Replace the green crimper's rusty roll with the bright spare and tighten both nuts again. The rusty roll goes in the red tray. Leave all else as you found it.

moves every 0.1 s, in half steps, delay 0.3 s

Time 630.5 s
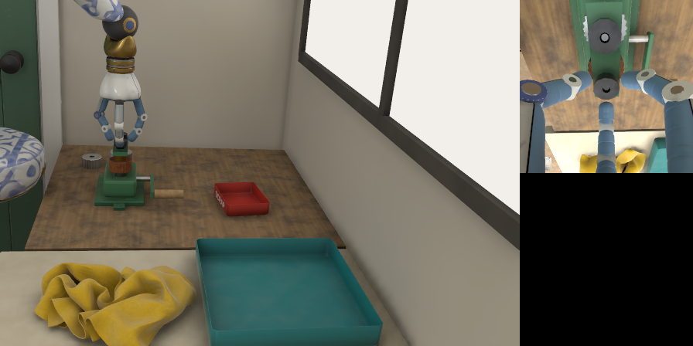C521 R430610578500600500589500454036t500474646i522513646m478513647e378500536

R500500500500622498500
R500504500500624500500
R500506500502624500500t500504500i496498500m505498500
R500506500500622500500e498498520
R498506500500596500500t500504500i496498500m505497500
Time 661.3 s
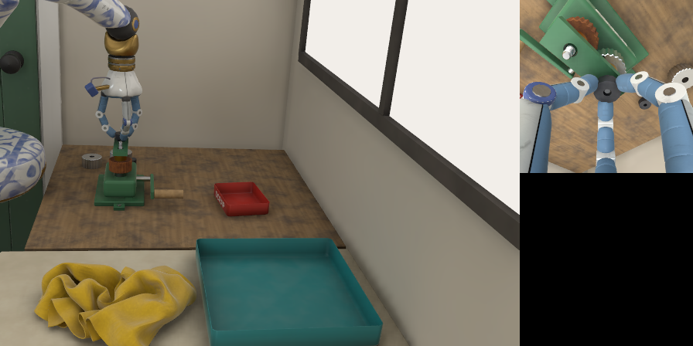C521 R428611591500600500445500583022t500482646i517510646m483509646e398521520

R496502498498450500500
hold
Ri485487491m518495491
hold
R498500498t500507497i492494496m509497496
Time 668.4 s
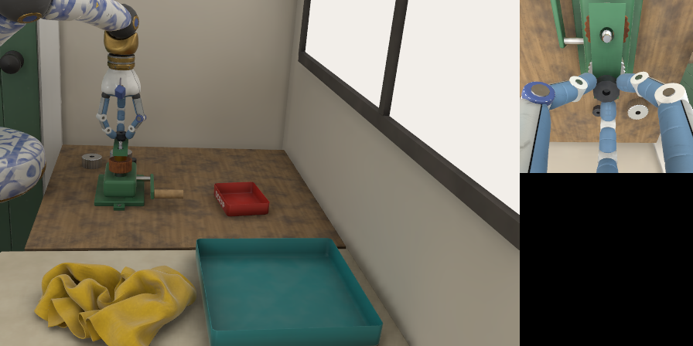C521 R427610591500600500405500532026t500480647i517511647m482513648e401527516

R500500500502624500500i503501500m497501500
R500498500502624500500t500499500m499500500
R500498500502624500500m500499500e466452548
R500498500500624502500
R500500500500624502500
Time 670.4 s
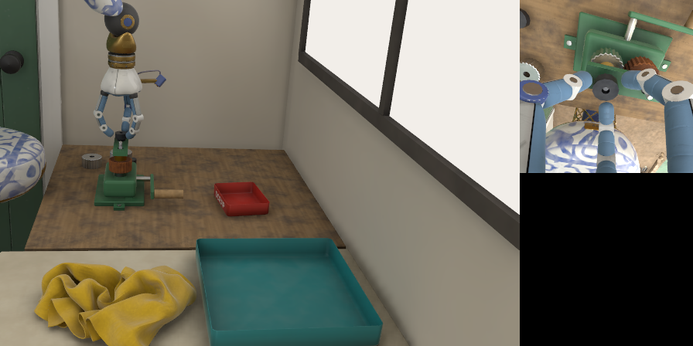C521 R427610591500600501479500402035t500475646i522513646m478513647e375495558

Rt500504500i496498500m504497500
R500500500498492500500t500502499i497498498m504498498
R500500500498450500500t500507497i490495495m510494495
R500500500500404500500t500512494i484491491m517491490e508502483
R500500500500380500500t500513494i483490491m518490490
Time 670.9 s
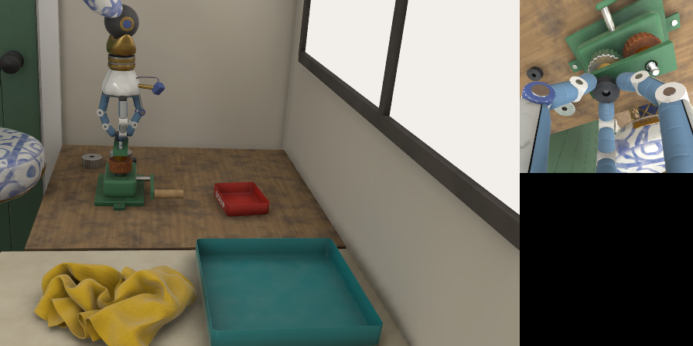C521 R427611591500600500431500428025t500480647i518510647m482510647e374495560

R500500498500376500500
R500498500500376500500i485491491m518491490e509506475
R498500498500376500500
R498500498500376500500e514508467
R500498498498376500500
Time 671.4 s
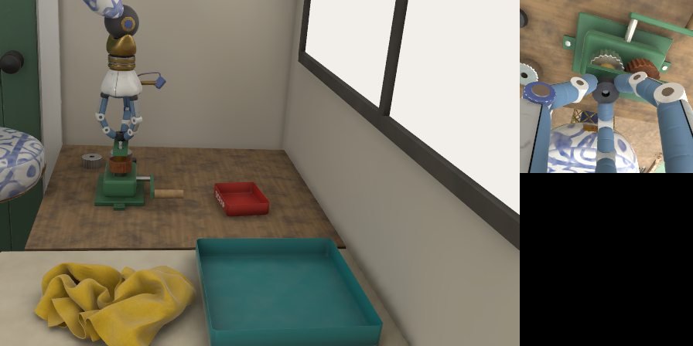C521 R427611591500600500503500400022t500481646i516509646m482509646e376495557

R500498498498376500500e519514460
R500500498500376500500
R500500498500376500500
R500500498498376500500e528524451
R500500498498376500500
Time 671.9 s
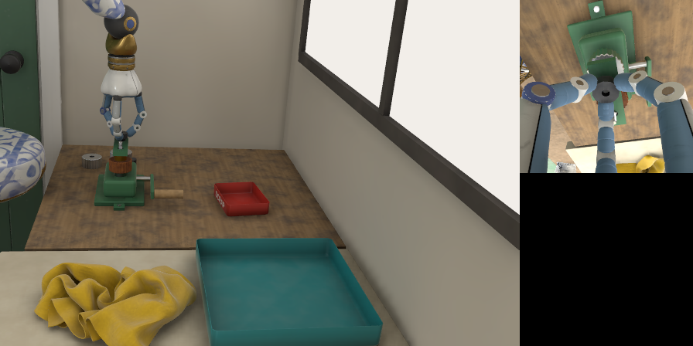C521 R427611591500600500591500459022t500481646i517508646m483509646e380498548

R502500498500378500500t500513494i484493492m517491491
R502500498500376500500e535542444
R502500498498374500500
R502500498498376500500e536552448
R502500500498376500500
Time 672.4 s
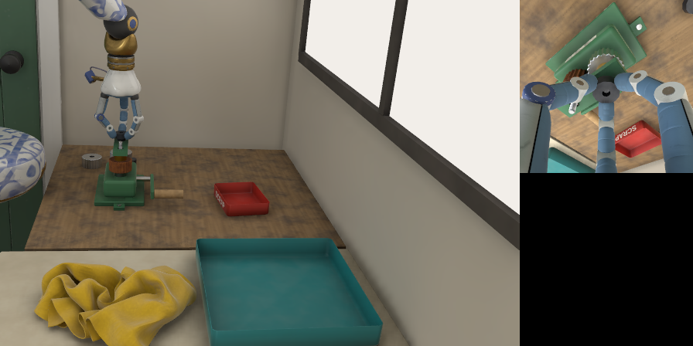C521 R427611591500600500577500564022t500481646i517508646m484510646e386504536

R502500498500376500500
R502500500500376500500e535556460
R500500500498378500500i483492491m516489490
R500500500498378500500e534556472
R500500502498376500500
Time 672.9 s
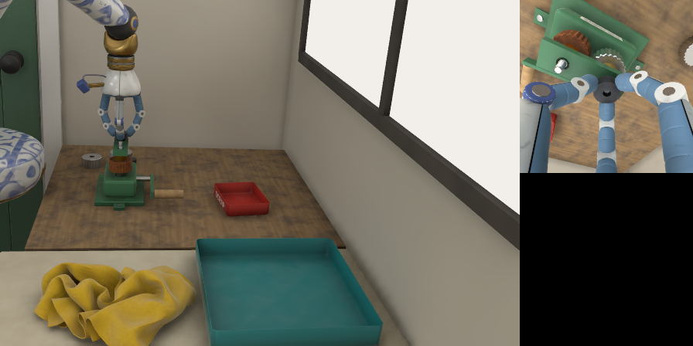C521 R427611591500600500475500597022t500482646i517509646m484510646e395517522

R500500502500382500500
R500500502500424500500
R500500500500472500500
Rt500509495i487492493m516492492
R500500500500500500500t500507496i490494495m513494494
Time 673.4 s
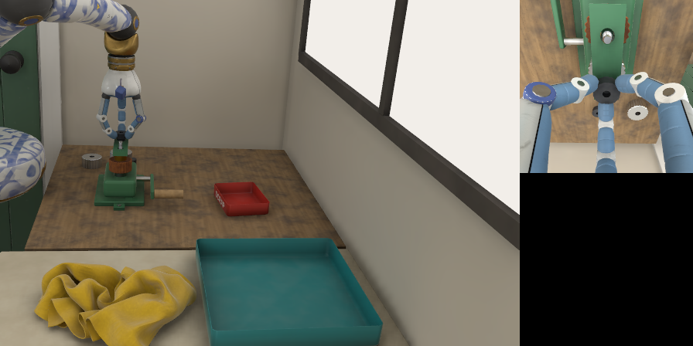C521 R427611591500600500405500532022t500482646i516510646m482510646e403531515

hold
Rt500506498i492496497m510495496
R500498500t500502499i497499499m503498499
R500496502500508500500t500499500i500501500m499500500e500502500
R500494502500550500500i501501500m499501500e491482507
R500494500500594500500t500499500i501501500m499501500
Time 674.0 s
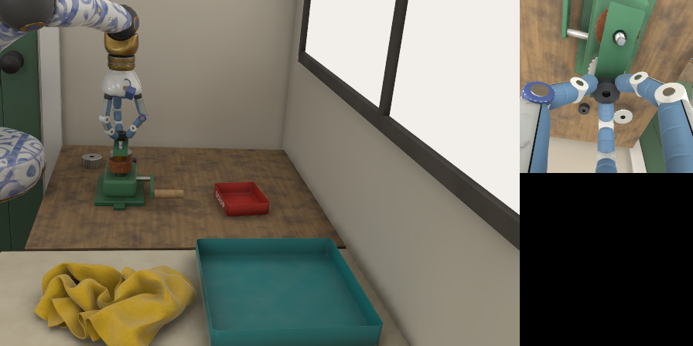C521 R427611591500600500400500509023t500481645i516510646m482510646e404532514

R500494500500620500500t500498500i501501500m498501500
R500494500500624500500t500497500i502501499m497501499e469444527
R500496500502624500500
R500498500502624500500
R500498500500624500500t500499500i501501500e467448538
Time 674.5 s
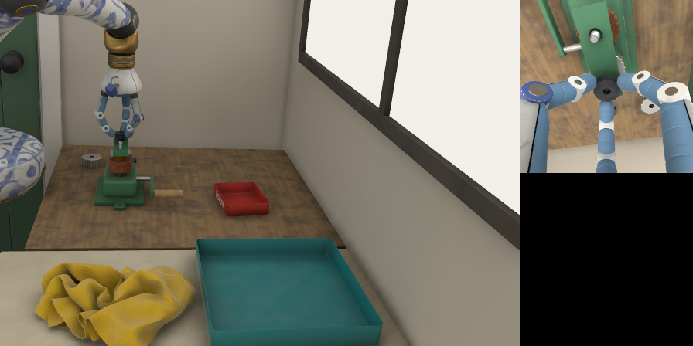C521 R427610591500600500414500552027t500479646i518511646m480511647e400525518

R500498500500624500500t500498500i502501500
R500500500502622500500i502501501m500500501
R498500500502624500500t500498501
R500498500502624500500e466458550
R500498500500622500500
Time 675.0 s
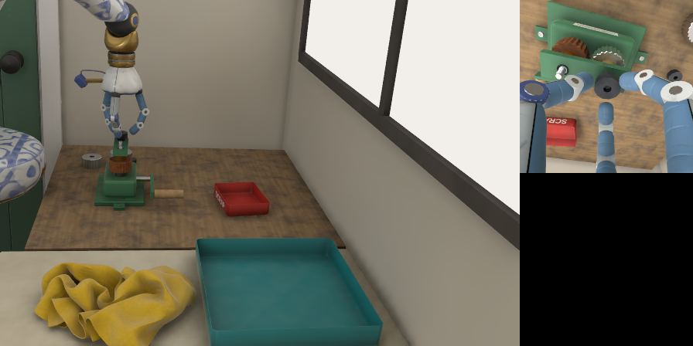C521 R428609591500600500521500598033t500476646i521512646m478512646e391511527

R500498500500622500500m500501500
R500498500502624500500e470474549
R500500500502624500500
R500500498502624500500
R500498500500622500500e479486538
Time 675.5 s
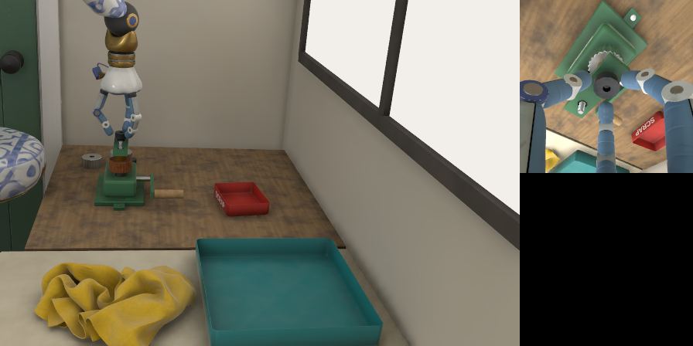C521 R427609591500600500597500524036t500474647i522513647m478513647e382500542

R500498500500622500500
R500500500500624500500
R500500500500624500500
R500502500500624500500e492496519
R500506500500622500500t500503500i498498500m503498500
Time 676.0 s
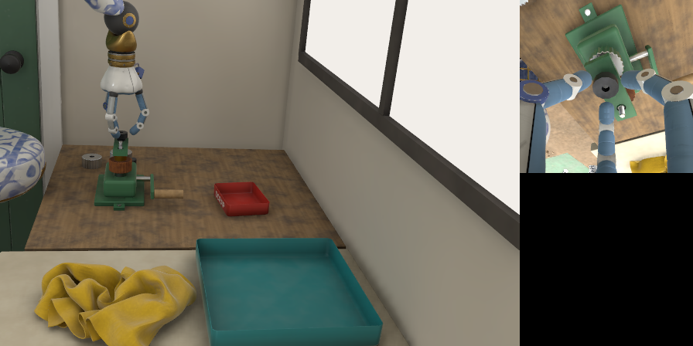C521 R427609591500600500564500423036t500474647i522513647m478513647e377496552

R500508500500624498500t500505500i496497500m505497500
R498506500500616498500t500505500i496497500
R500504500500574500500t500505500i495498500m505497500
R500502500500528500500t500501500i495498500m500500499
Ri495498500
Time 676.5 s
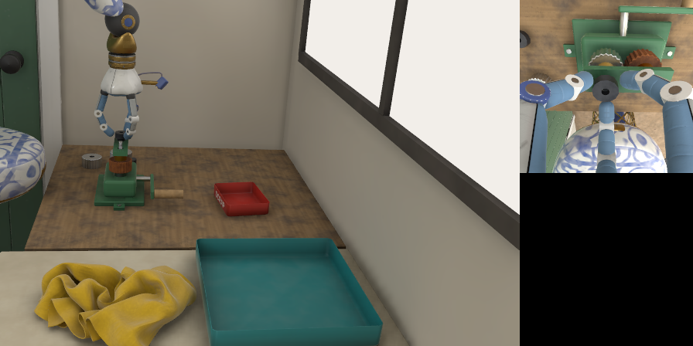C521 R428610591499600500469500405033t500476647i522512647m479513647e374495559

R500500498500492500500t500504498i496498498m506496497
R500500500500450500500t500510496i491495495m512493495e506502487
R500500500500404500500t500511496i490494494m513492495
R500498500500380500500t500511496i489492494m514492494
R500498500498376500500t500512495i488492493m516492493
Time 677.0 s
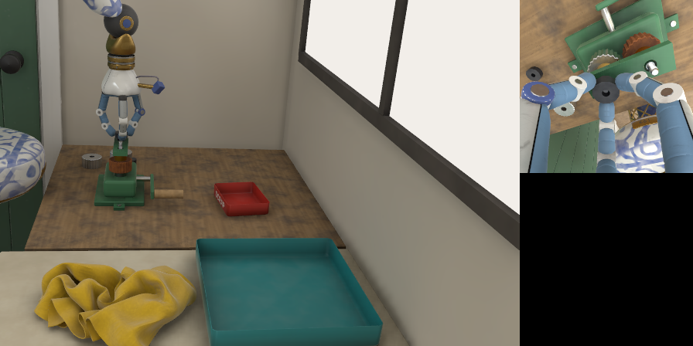C521 R427611591500600500432500426025t500479647i516510647m481511646e374495560

R500500498498376500500t500514494i486491492m517491492e511506475
R500500498500376500500t500515493i484490491m519490490
R500500498500378500500e516508466
R500500498500376500500m518490490
R500500498498376500500
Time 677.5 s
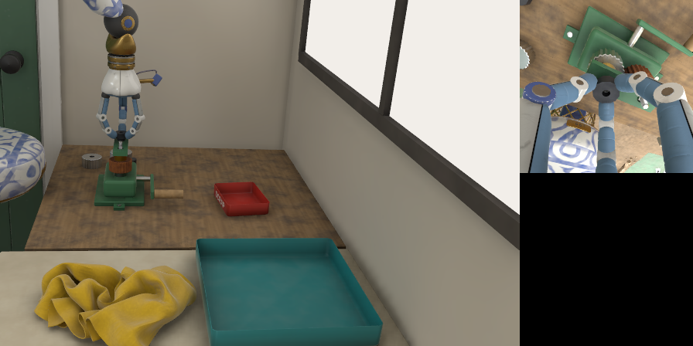C521 R427611591500600500525499403022t500480647i516509646m483510646e376496555

R500500498498374500500e521518456
R500500498500376500500
R502500498500376502500i483492490m516488490e531528445
R502500498498376500500
R502500498498376500500e533538443
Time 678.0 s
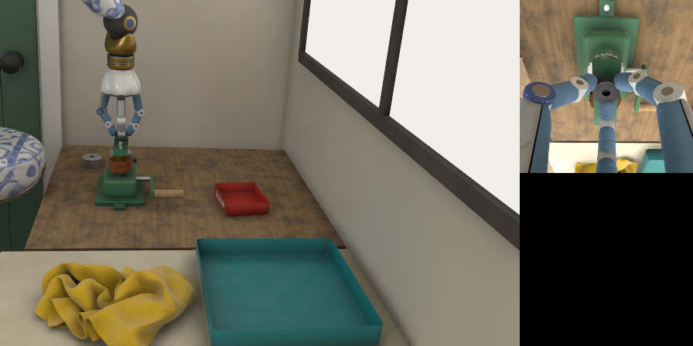C521 R427611591500600500595500470022t500481647i517508646m484510646e381498546

R500500498500378500500
R502500498500378500500
R500500500498378500500e538550450
R500500500498376500500
R502500498500374500500
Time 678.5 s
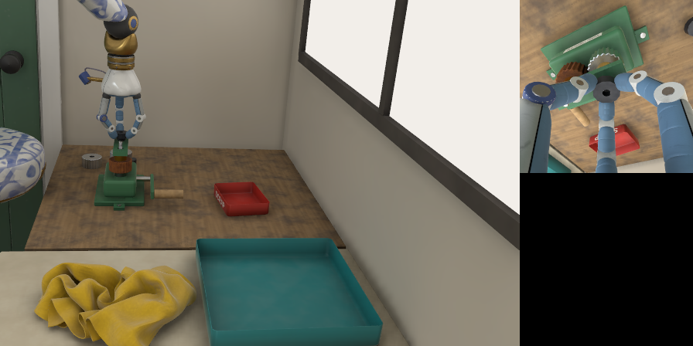C521 R427611591500600500560500580022t500481647i517509646m484510646e389507532

R500500500500376500500
R500500500498378500500e534556468
R500500500498376500500
R500500500498376500500
R500500500500384500500e524552481
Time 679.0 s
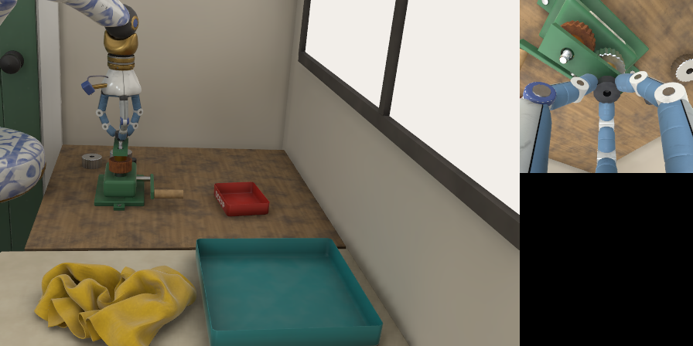C521 R427610591500600501465500594022t500481646i516509646m484510646e397520520

R500500500500426500500
R500500500500470500500
Rt500512495i487491493m516490492
Rt500510496i490492495m513492494
Rt500507497i492494496m510494495
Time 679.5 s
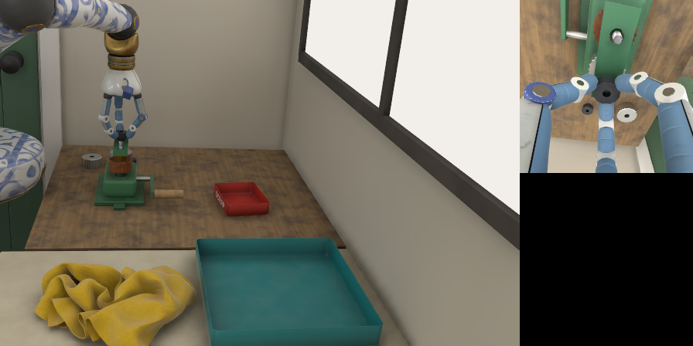C521 R427610591500600501401500512022t500481646i516510646m483510646e404533514

R500498500t500503499i497498499m504498499
R500496500500508500500t500500499i500501500m499500500
R500494500500550500500t500499500i501501500
R500494500500594500500t500499499i501501499m498500499e480458516
R500494500500620500500t500498500i501501499m498500499
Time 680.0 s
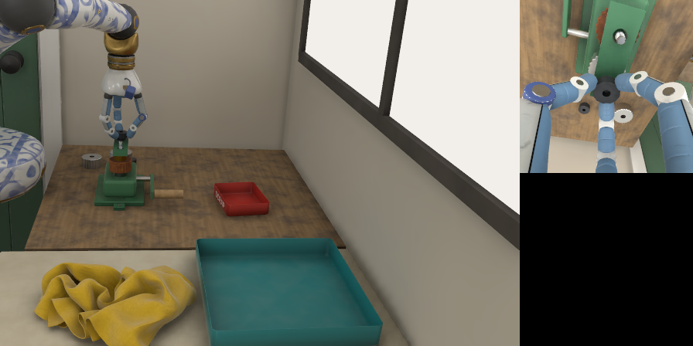C521 R427610591500600500400500509024t500480647i517509646m483510647e404533514

R500494500500624500500t500495500i503503499m496502499
R500496500502624500500i504502500m497502500e468446529
R500498500502622500500i503502501
R500500500502624500500
R500498500500624500500e465448544
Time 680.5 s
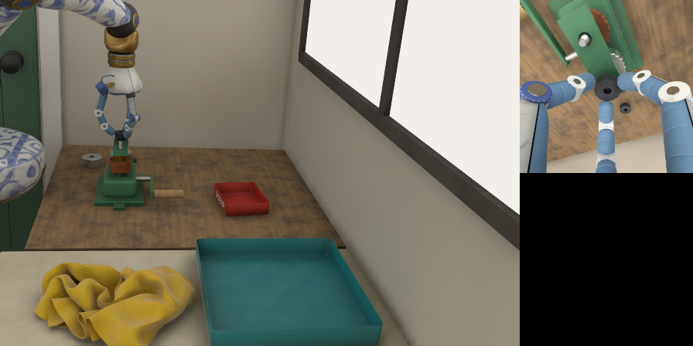C521 R427609591500600500429500570029t500478646i519511646m480511646e398522519

R498498500500624500500
R500498500502622500500
R500500500502624500500e466458550
R500500500502624500500
R500500500502622500500
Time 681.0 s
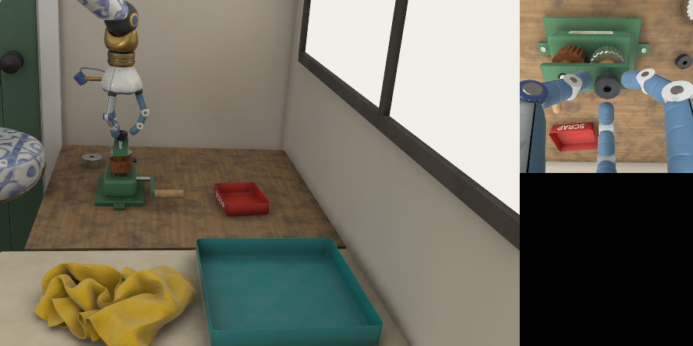C521 R427609591500600499542500591036t500474646i523513647m478513646e389509530

R500498500502624500500e470472551
R500498500500624500500
R500498500500624500500e477482544
R500498500500622500500
R500500500502622500500
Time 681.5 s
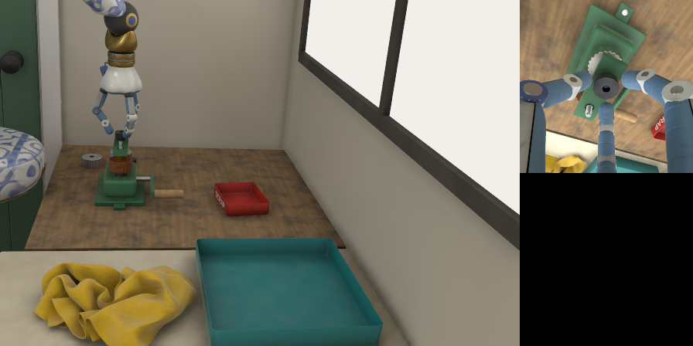C521 R427609591500600500600500501036t500474646i523513647m478513646e381499544

R500500500502622500500
R500500500500624500500e487494523
R500502500500624500500
R500506498500624500500t500502500i498498500m502499500
R500506500500624500500t500505500i496497500m504498500
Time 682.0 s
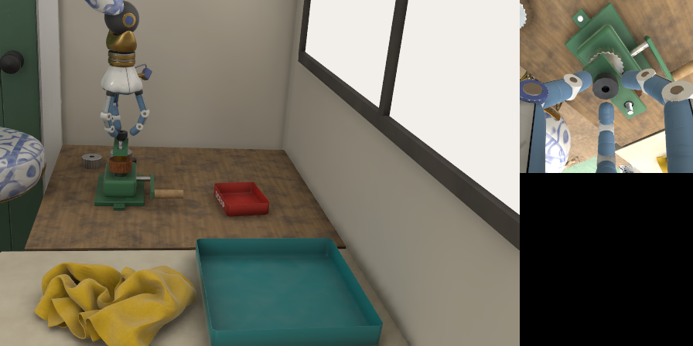C521 R427609591500600500545501410036t500474646i523513647m478513646e376495554

R500506500500616500500i496497500
R500504500500574498500t500505500i496498500m504498500
R500502500500528500500t500505500i495498500m499500500
Rt500499500i495498500m499500500
R500500500500492500500t500501500i499500500m501499500
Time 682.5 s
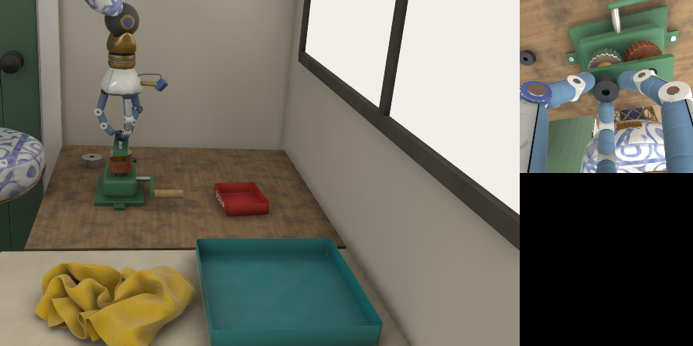C521 R427610591500600500440500420029t500478646i519511647m480512646e374495559

R498500500500450500500t500507497i494496496m508495497e505500489
R498500500498406500500t500512495i489493493m513492494
R500500498498384500500t500510496i489492494m511494495
R500500500500380500500t500511496i489491494m512495495e509506477
R500500500500378500500t500512495i488490493m514494494
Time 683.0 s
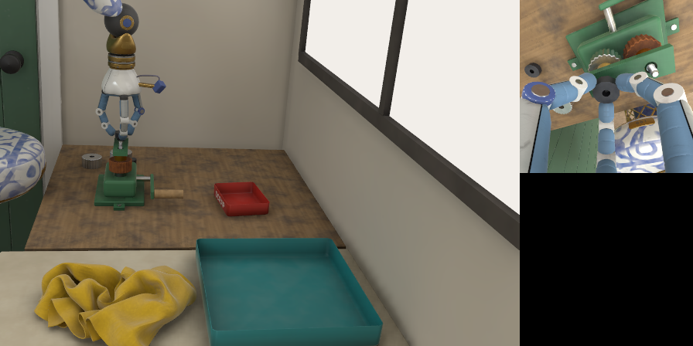C521 R427610591500600500441500419025t500480647i516510647m481511647e374495559

R500500498500378500500t500513494i486489492m515493493
R500500498500380500500t500515493i484488491m517492492e514508467
R500500498500380500500i484488490
R500500498498378500500t500514493e521514460
R500500500498380500500m516493492
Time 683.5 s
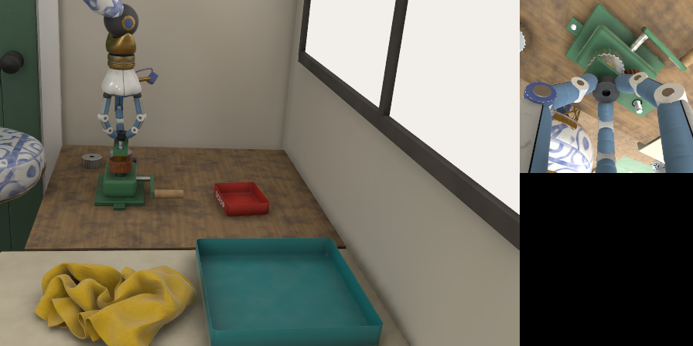C521 R427610591500600500543500410023t500481647i516510646m482509646e377496554

R502500498500380500500
R502500498500380500500e528526449
R500500498498378500500
R500500498498380500500e535536446
R500500500500380500500
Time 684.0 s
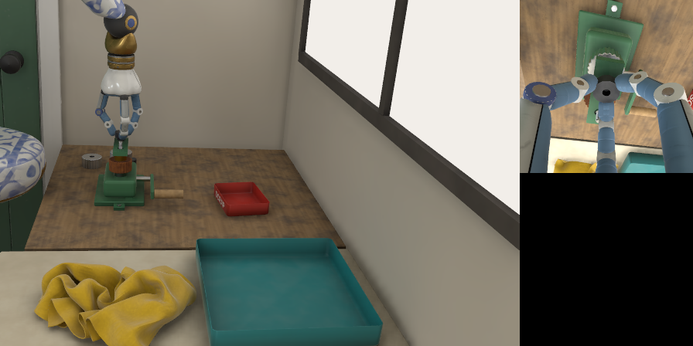C521 R427610591500600500600500496022t500481646i516509646m483510646e381499544

R502500500500380502500
R500500500498378500500e536550452
R500500500498380500500
R500500498500380500500
R500500500500380500500e533554462
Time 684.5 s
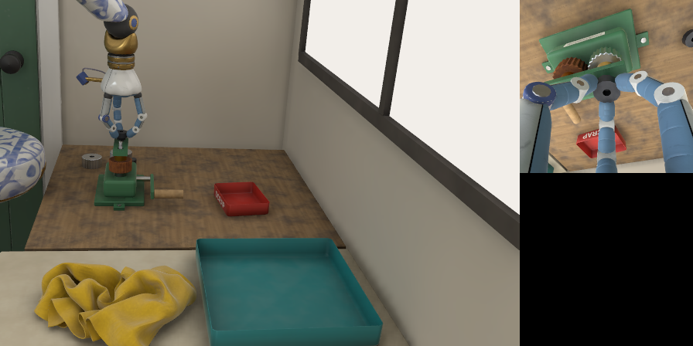C521 R427610591500600500549500587022t500482646i517509646m483510646e390509530

R500500500500378500500i484487490m515491492
R500498500498380500500
R498496500498378500500e529552475
R500496500500380500500
R500496498500378500500e525554479
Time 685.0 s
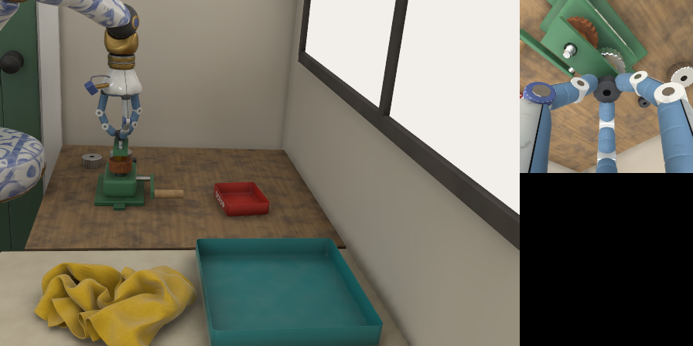C521 R427610591500600501445499584022t500482646i517509646m483510646e398523519

R498496500498386500500
R498494500498428500500
R500492500500472500500
hold
hold
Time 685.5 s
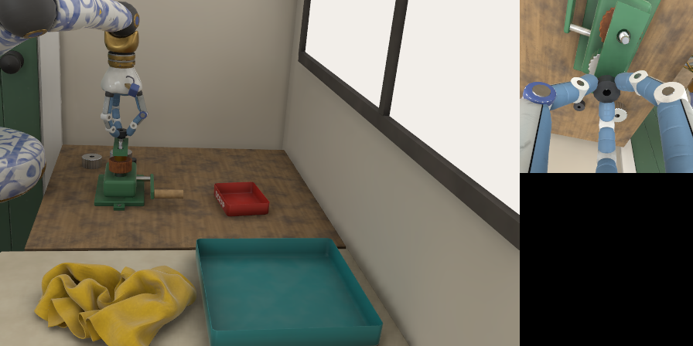C521 R427609591500600500400500492022t500481646i517509646m483510646e405536513

hold
R500492500
R499484506500504500500
R496474536500516500500e513484530
R493470574500528500500
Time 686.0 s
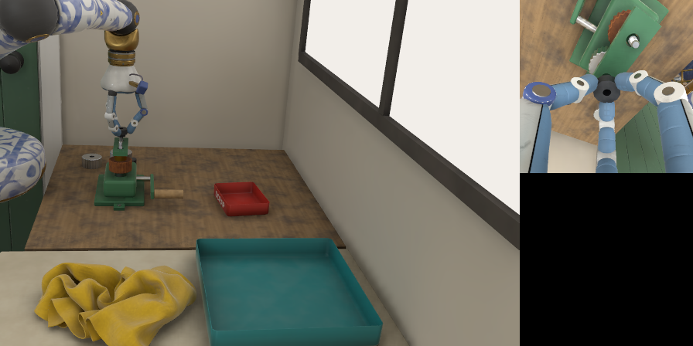C521 R427608591500600500402500479022t500481646i517508646m484510646e405537513

R492482606500534500500
R490500618500536500500
R490518622500536500500t501514494i483488490m513491493e541486616
R488534619502536498500e539502615
R489552613502536498500e535514611
